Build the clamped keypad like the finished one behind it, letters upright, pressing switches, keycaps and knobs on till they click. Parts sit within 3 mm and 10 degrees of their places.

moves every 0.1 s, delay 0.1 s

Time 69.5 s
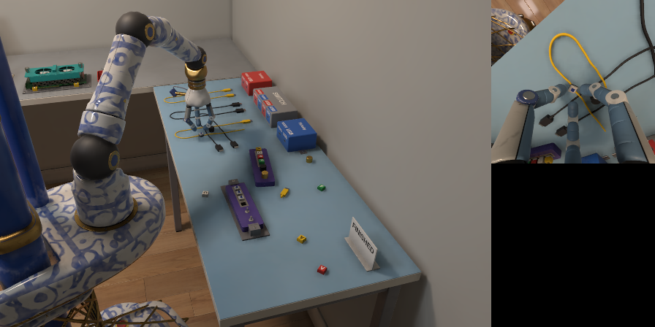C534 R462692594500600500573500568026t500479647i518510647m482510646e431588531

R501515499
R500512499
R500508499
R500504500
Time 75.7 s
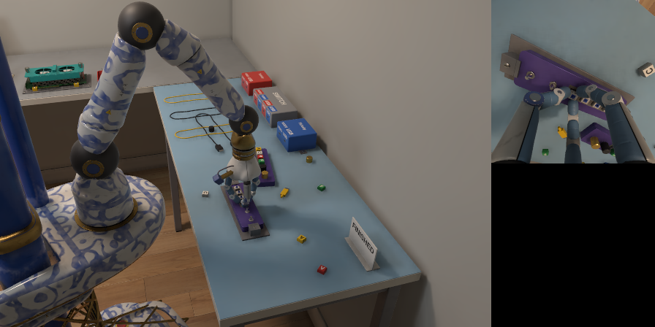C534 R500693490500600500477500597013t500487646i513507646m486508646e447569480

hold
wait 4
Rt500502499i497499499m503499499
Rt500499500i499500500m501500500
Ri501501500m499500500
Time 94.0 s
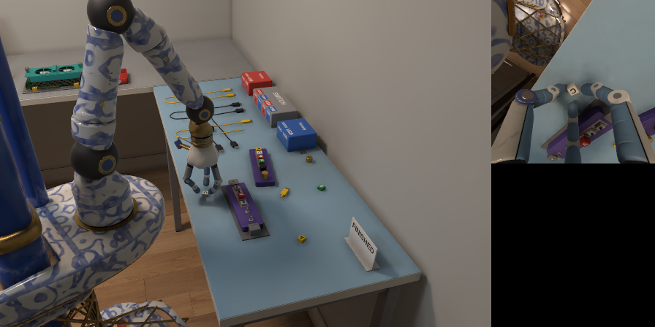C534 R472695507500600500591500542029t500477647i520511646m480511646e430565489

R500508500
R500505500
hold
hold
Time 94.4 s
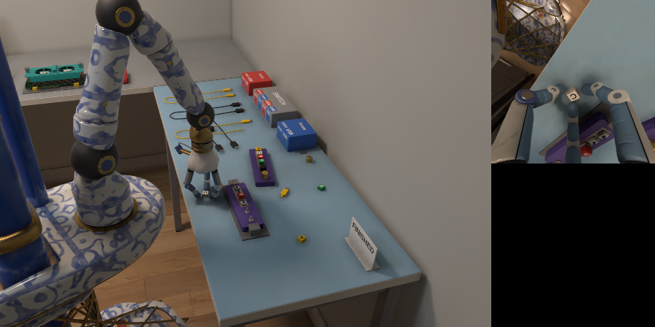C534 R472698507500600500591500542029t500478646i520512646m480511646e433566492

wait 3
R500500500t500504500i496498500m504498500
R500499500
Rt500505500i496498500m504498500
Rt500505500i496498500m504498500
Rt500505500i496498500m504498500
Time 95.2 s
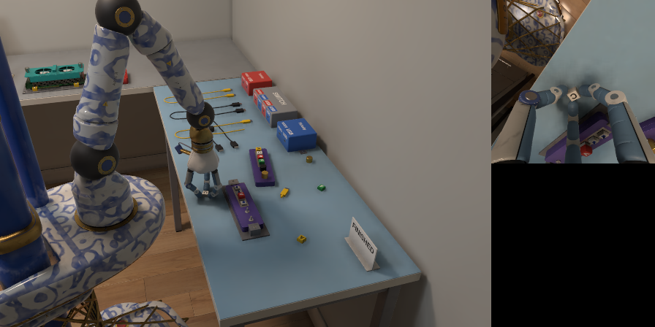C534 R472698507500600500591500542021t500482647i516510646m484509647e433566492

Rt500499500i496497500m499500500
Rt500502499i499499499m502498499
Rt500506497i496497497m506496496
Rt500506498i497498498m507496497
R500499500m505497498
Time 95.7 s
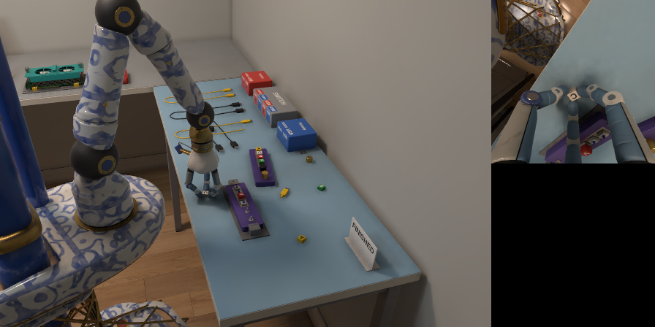C534 R472698507500600500591500542017t500484647i514508646m485509647e433566491

R500497500t500504499
R500493500m504496498
R502481500
R507471499501498499500
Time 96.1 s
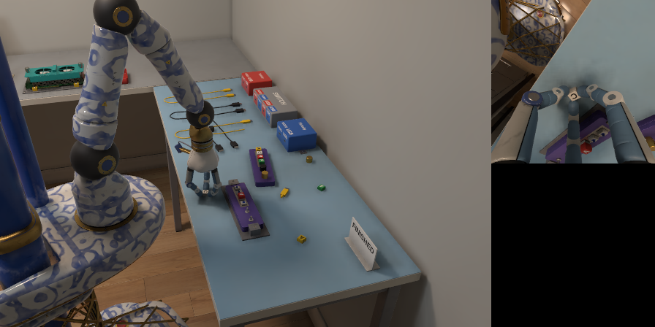C534 R472696507500600500591500542017t500484647i514508646m485510647e430564489

R522470495501490497500
R538475491501483496500t500504498
R548486490500480498500i496498498m505495497
R546498490498480501500t500505497i495498498m506495497
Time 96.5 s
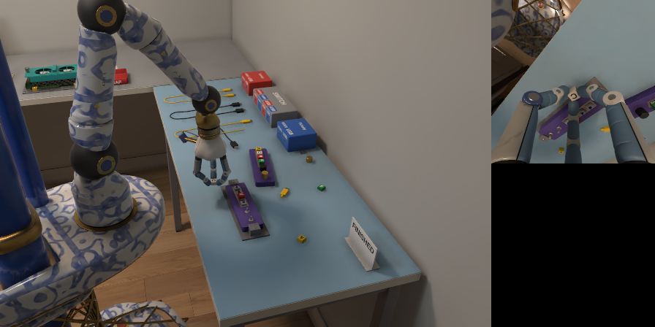C534 R481685505504600502584496554017t500484647i514508646m485509647e427563484

R535508493498485503500t500505498e530513520
R521513496498491503500i496498498e524512517
R510511499
R503507499t500504498i498499499m504496498
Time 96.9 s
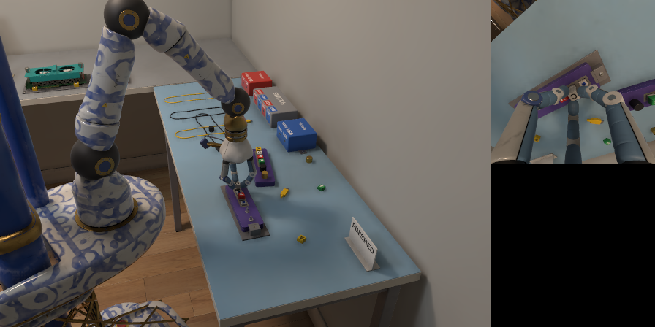C534 R496687502500600500570500571016t500484647i513508646m485509646e438568491

hold
R499501500
hold
hold
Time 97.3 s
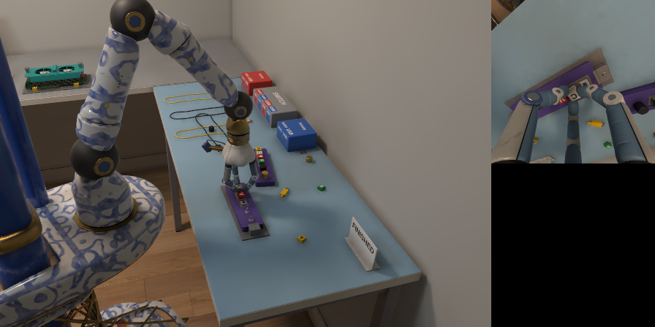C534 R496689502500600500570500571017t500484647i513508646m485509647e440568491

hold
R500500499499499499500
R500501499499499498500
R499502499
R499503500
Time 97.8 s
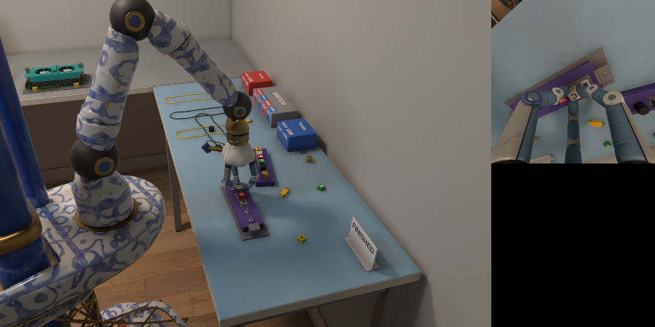C534 R496689502501600499569500572017t500484646i513508646m485509647e440568492

R500503500
R501503500i497498499m505495498
Ri497498499
hold
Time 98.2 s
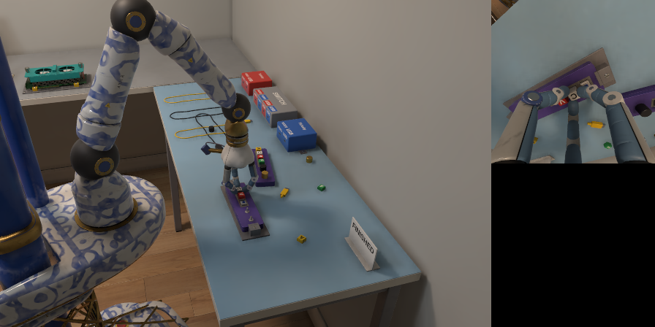C534 R496690502502600499569500572016t500485646i513508646m485509647e440569492

Rm505495497
Ri497498498
hold
hold
Rt500502499i499499500m503498499
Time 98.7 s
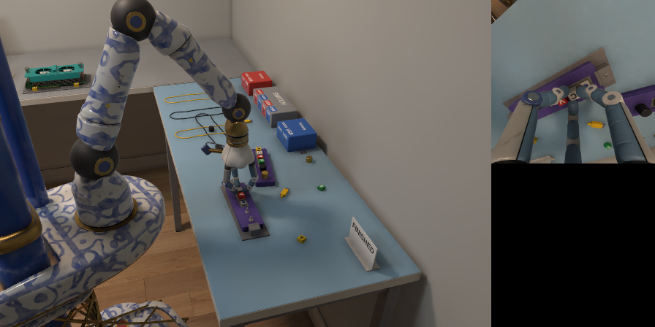C534 R496690502502600499569500572015t500485646i512507645m485509646e440569492

Rt500501500i500500501m501500500
Rt500499500i501501500m499500500
Rt500498500i501501500m498501500
Rt500497500i502501500m498501500
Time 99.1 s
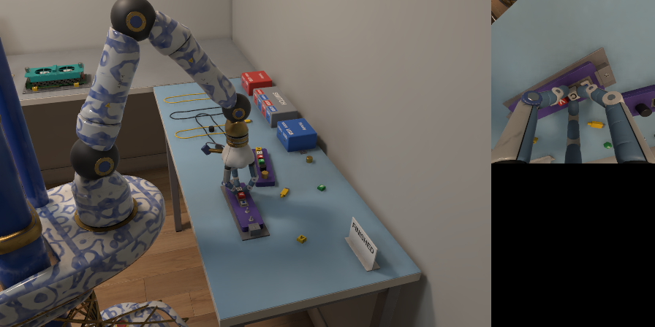C534 R496690502502600499569500572017t500484647i513508646m485510647e440569492

Rt500497500i503502500m497501500
hold
Rt500498500i502501500m499500500
Ri502501501
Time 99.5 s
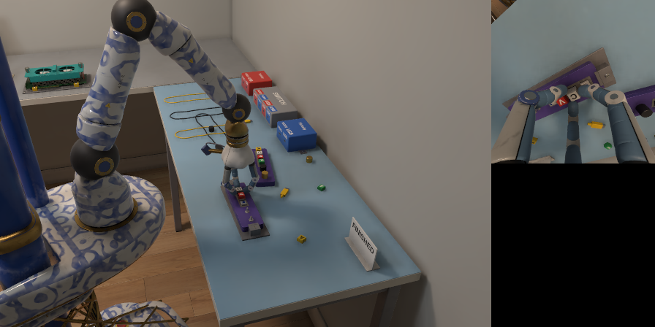C534 R496691502502600499569500572024t500480647i516510646m482511647e440569492

hold
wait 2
R500496500
R500488500
R500487500i501500500
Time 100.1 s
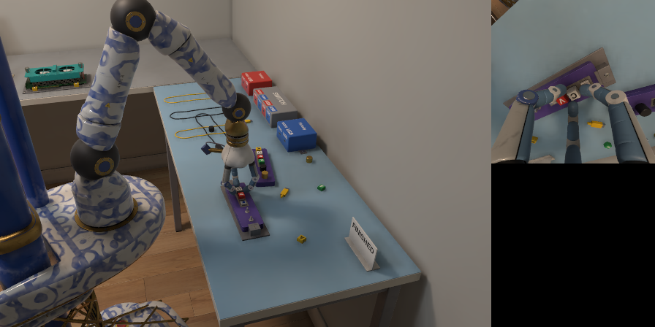C534 R496689502502600499569500572025t500479647i517510646m482511647e440569492

R499492500
R500498500
hold
hold
R501501500500500501500t500505500i496498500m505497500
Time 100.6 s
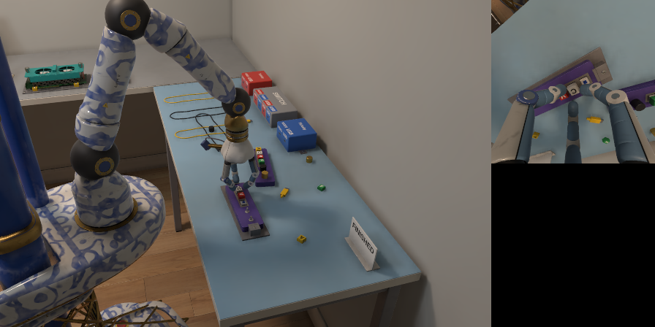C534 R496686502502600499569500572026t500479647i518510646m482511647e438567490

R501501501501500502500
R501501501t500505500i496498500m505497500
R500501501t500505500i496498500m505497500
R500502500t500505500i496498500m505497500
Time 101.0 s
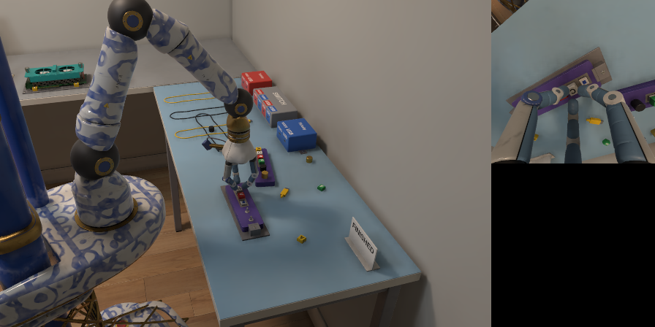C534 R497687502500600500569500572015t500485647i514508647m487508647e439568491

R500502500t500505500i496498500m505497500
R500502500t500505500i496497500m505497499
R500503500t500505500i496497500m505497499
R500506500t500505500i495497500m505497500
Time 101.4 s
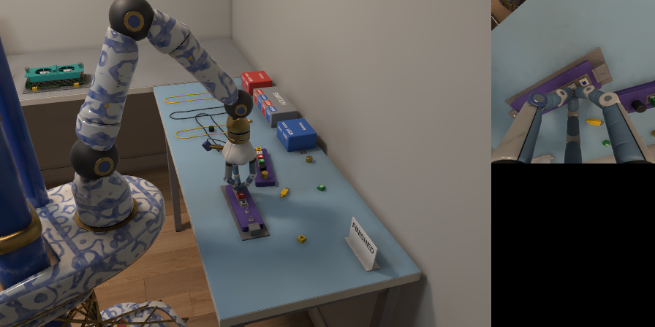C534 R497688502500600500569500572002t500492647i509505647m493504647e440568491

R500507500t500504500i495497500
R500509500t500501499i497499498m501499499
R500511500t500516491i479488486m519488486
Rt500529479i465480466m534479467
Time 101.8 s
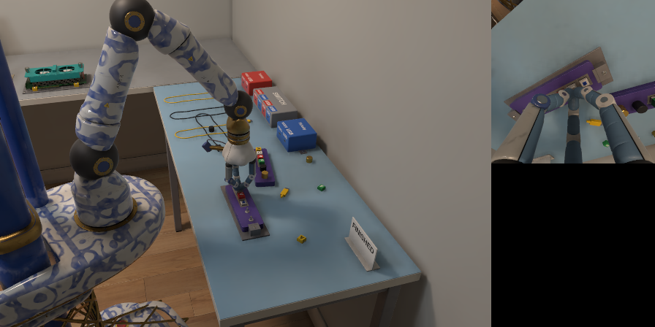C534 R497688502500600500569500572000t500493647i508504647m494504647e440568491

Rt500530479i464479466m534479467
Ri464479465m533479467
Rt500529479i464479465m534478466
R500508499t500528479m533478466
R501505499t500518486i473484476m524484477
R502499497500501498500t500498497i494496493m503496494
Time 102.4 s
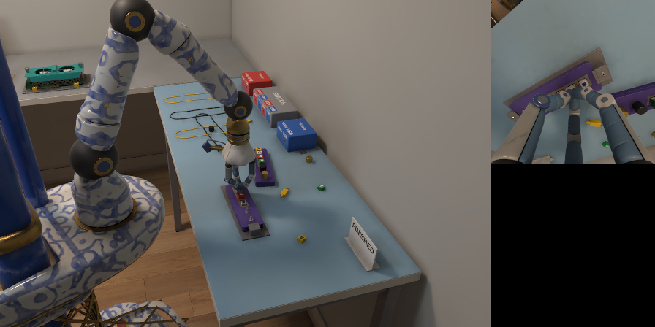C534 R497689502500600500569500572000t500496645i507504647m497505645e440568492

R511492487503504490500t500484501i511506500m486506501
R521486476506508482500t500483502i512508501m484507502
R528487467506512477500t500487502i511507502m487507503
R534493463505514476500i506504501
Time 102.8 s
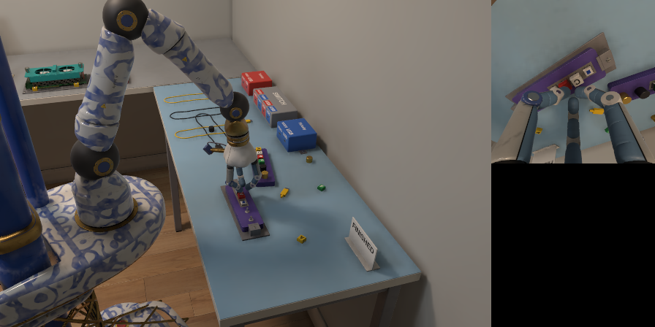C534 R501686497513599504573488568016t500483646i514507646m487508645e436566487

R539497459503515482500
R542499457502516492500
R543500458501516505500
R543501459501515515500
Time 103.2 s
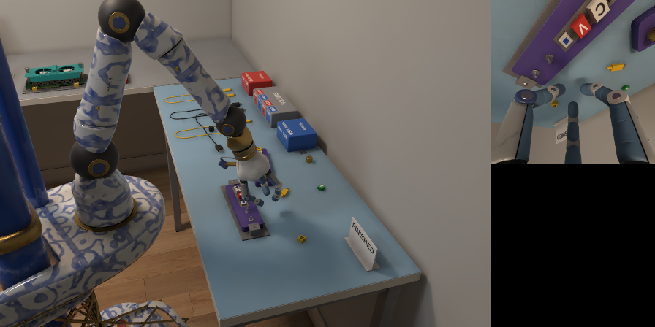C534 R518684481537593503580466550029t500477646i519511647m481511647e439566481

R539503463501514521500
R533505469501512522500
R523509478500508517500
R515512486500505511500
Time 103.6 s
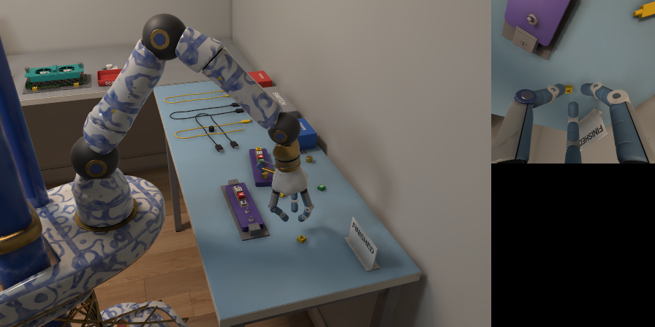C534 R534685464508600500595493530029t500477646i519511647m481511647e465581483

R507510493500503506500
R502506499
R500502501
hold
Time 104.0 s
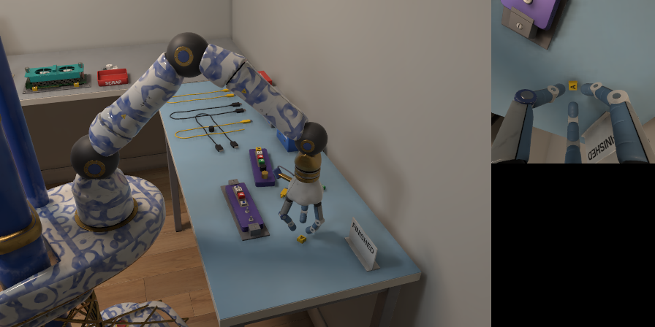C534 R537689461499600500596501527029t500477646i519511647m481511647e470586483

R500500500
hold
hold
R501505499
R501511497
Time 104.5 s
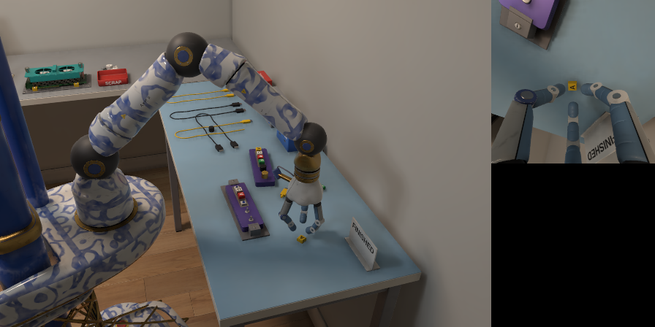C534 R537689461500600499596500527029t500477646i519511647m481511647e470585483

R501516496
R501516497e508508501
R501515498e507508502
R501512500e505506501
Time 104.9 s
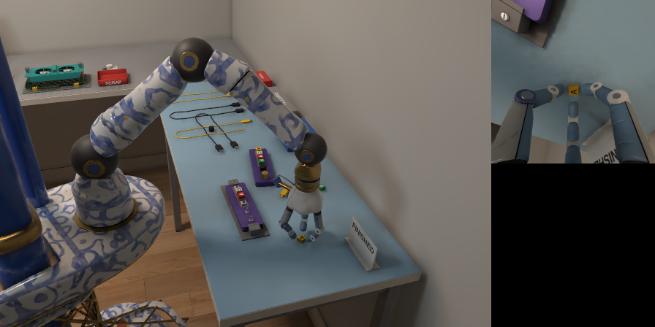C534 R537696460500600500596500527029t500477646i519511647m481511647e472588482

R500508500e503503500
R499504500e502501500
Re501501500
hold
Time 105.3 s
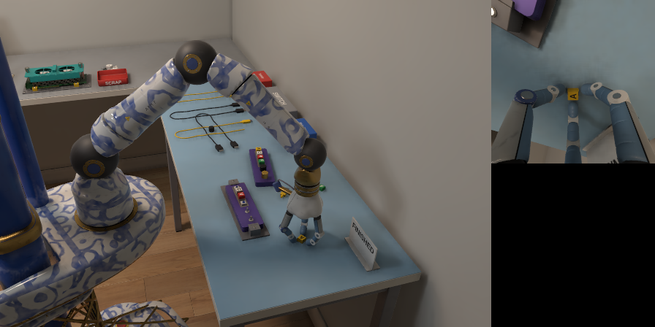C534 R537698460500600500596500527029t500477646i519512647m481511647e474590483

hold
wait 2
Rt500505500i496497500m504497500
R499500500
Rt500505500m505497500
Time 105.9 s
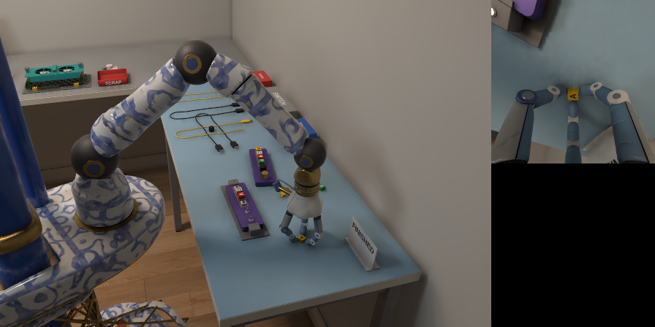C534 R537698460500600500596500527024t500481646i518510647m483510647e474590483

Rt500505500i495497500m505497500
R500500500t500505500m505497500
Rt500499500i499500500m505497500
Rt500503498i495497497m505497497
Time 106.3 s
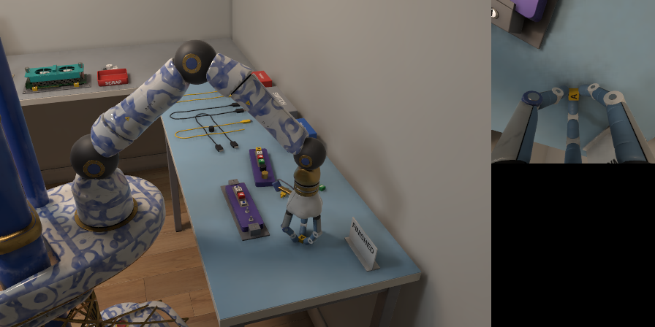C534 R537698460500600500596500527018t500483647i516509648m486508648e474590483

Rt500505497i493496496m506497496
hold
R500499500t500504499i496497498m503499498
R500497500t500503499
R500492500
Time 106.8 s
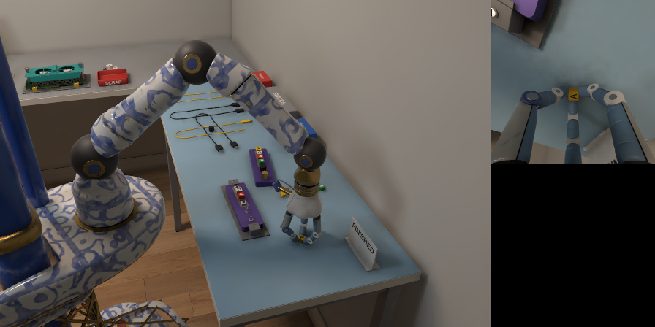C534 R537698460500600499596500527017t500484646i515509647m487507646e474590483

R498480502500497498500m503498499
R495470505500492496500
R487469513498480491500
R480475520496468485500
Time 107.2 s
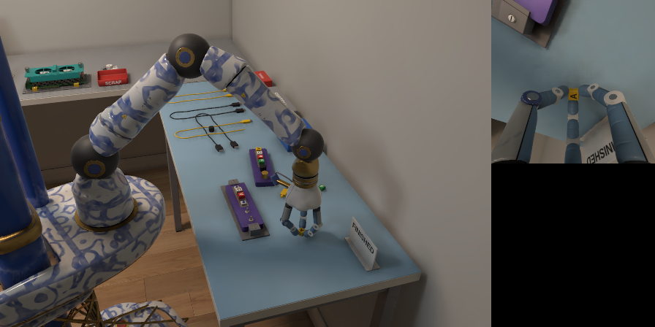C534 R536691461503600500595497532017t500484647i515509647m487508647e469585483

R476482524494462482500
R474488527492459483500t500504498i496496498m504498498
R474493527490459485500i495496498
R474496527488458487500t500505498i495495497
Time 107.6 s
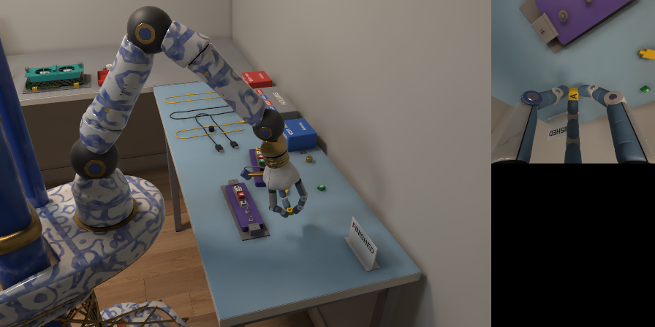C534 R526682472530595500556483581017t500484646i515509647m487507647e444568480

R474497528487458490500
R474498529486458494500
R474499529485457498500
R474500529485457502500
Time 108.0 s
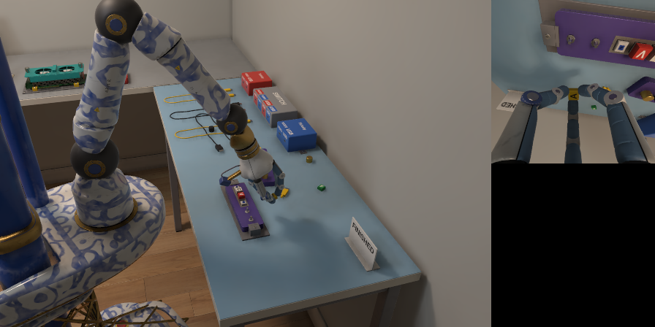C534 R517681483541591503504494600016t500484646i516509646m487507646e435565478

R475501528486458506500
R477501528486458509500
R478502527487458513500
R478503527488459515500
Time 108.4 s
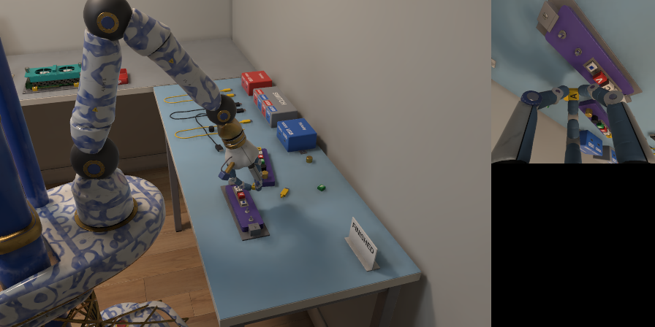C534 R506681495531595507444513582016t500484646i516509646m487507646e431564478

R480505525490463515500
R483508521492467515500
R488513515494476511500t500504498i495496498m503498498
R493516510497485507500i496497498m502498499
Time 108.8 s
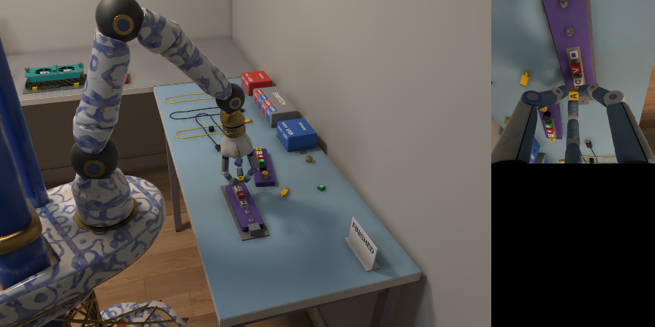C534 R497683505507600502408506538016t500484646i516509646m487507646e438566480

R497512505499493504500
R499507501
Ri496496498
R500501500
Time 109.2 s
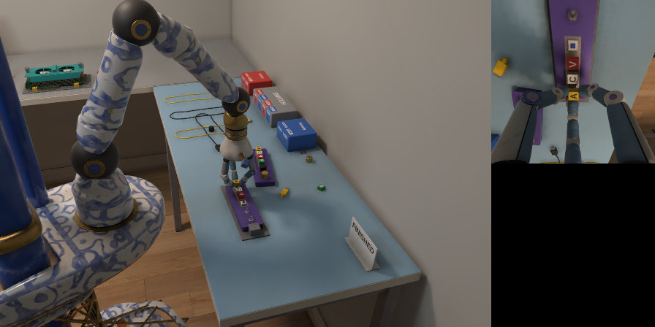C534 R495689508500600500403500524017t500484646i516509647m487507646e444568482

hold
hold
hold
R500500500500502498500
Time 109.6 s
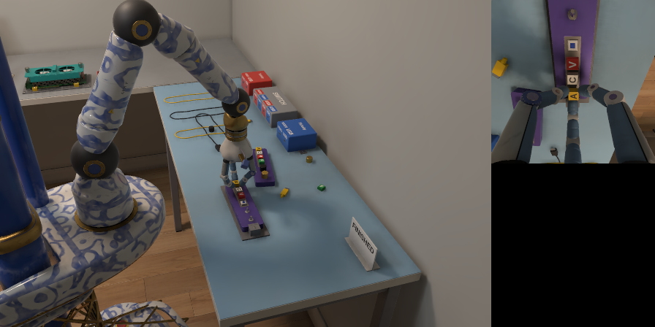C534 R495689508500600500403500524017t500484646i516509647m487507647e444568483

R501501500499503496500
R501502500499503497500
R501503500
R500504500
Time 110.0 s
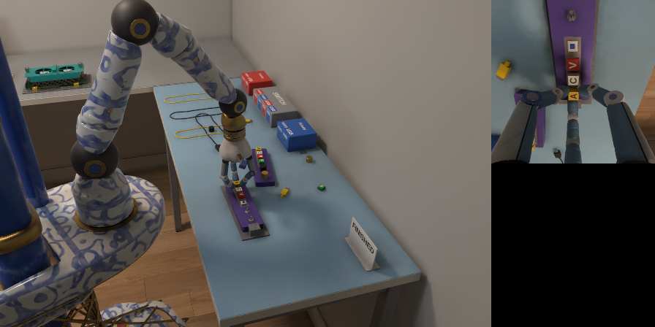C534 R495690508503600499404504528017t500484646i516509647m487507647e443568483

R500503500
R500502500
hold
hold
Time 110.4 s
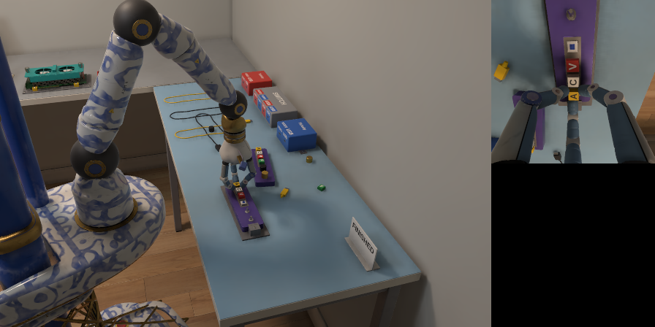C534 R495691508503600499404503528017t500484646i516509647m487507646e444568483

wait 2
Rt500502500i498498499m501500500
Rt500499500i499500500m501500500
Ri501500500m499500500
Rt500499500i502501500m498501500
Rt500498500i502501500m498501500
Rt500497500i503501500m497502500
Ri502501500m498501500
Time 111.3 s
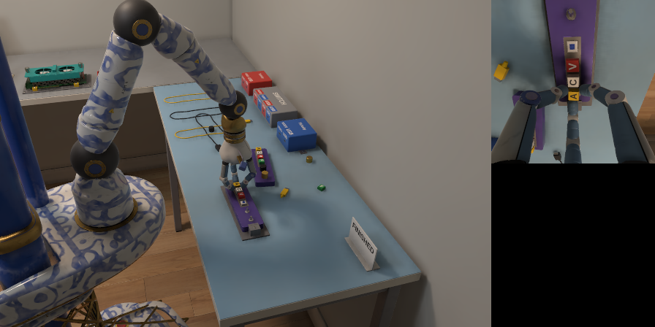C534 R495691508503600499404503528022t500481647i518510647m485508647e444568483

Ri500500499m498502500
Ri499500500
Rm499501500
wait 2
R500495500
R500487500
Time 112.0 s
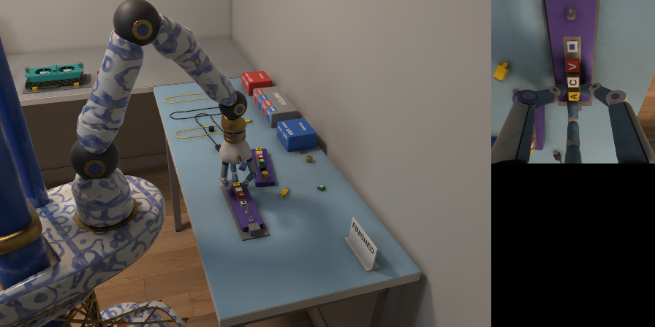C534 R495691508503600499404503528025t500480647i518511647m482510647e444568483

R500486500t500499500
R500493500
R500498500
hold
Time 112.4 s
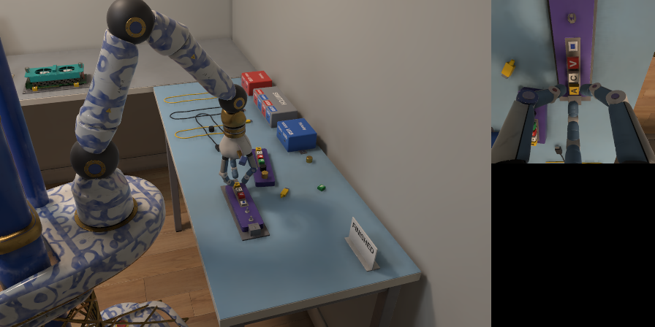C534 R495687508504600499404504528026t500479647i518511647m482510647e441567482

hold
R499501500500500502500t500505500i495497500m505497500
R499501499501500503500
R500501499t500505500i495497500m505497500
R500501499500500501500t500505500i495497500m505497500
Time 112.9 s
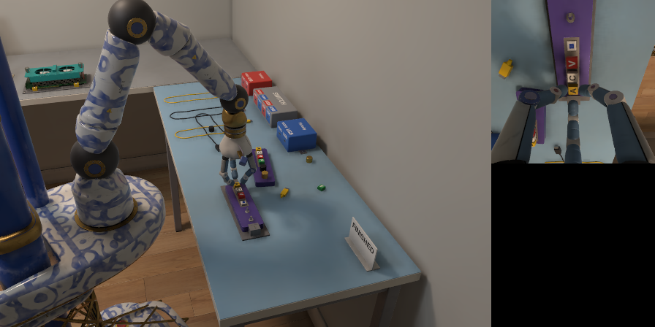C534 R495687508501600500404501528017t500483647i514508647m486508647e442567482

R500502500t500505500i495497500m505497500
R500502500t500505500i495497500m505497500
R500502500t500505500i495497499m505497499
R499504500t500505500i495497499m505497499
